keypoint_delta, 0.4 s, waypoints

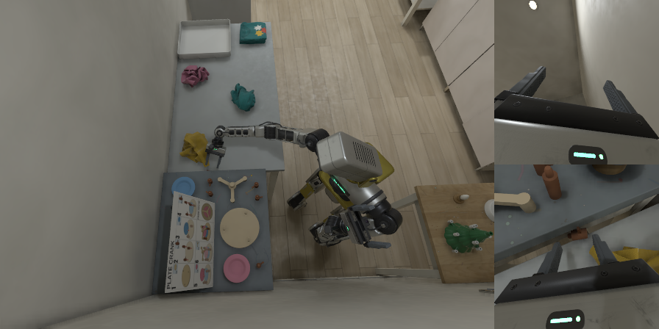R -244 1380 558, -29 67 -69, -96 -16 24, 58. L 377 792 110, 33 -93 -16, 36 28 -89, 110. Base. Camera 2233, -2 93 37, 100 3 0

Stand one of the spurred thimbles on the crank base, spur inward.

R483537461500502502500503503 L500500500 B500500500
